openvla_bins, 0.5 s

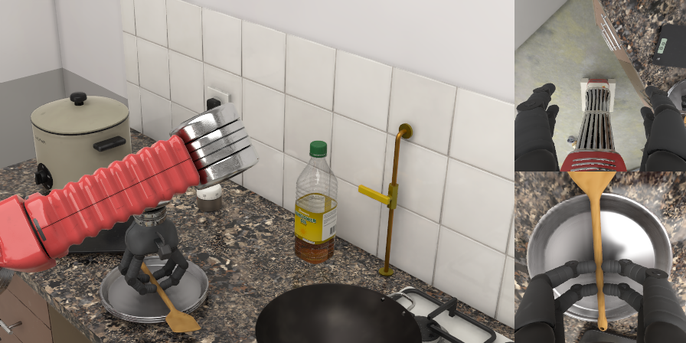R -194 218 1484, -1 89 45, -90 19 -40, 5, tips 18 -12 130, 18 9 130, -18 10 130, -18 -11 130. L -646 -61 1434, 0 89 45, 99 -5 10, 126, tips 18 74 147, 18 -74 147, -18 -74 147, -18 74 147. Camera 882, 0 -89 -45

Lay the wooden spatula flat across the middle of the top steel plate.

128 128 128 128 128 128 36 128 119 129 128 138 130 128 138 130 128 119 130 128 128 128 128 128 128 255 128 128 128 128 128 128 128 128 128 128 128 128
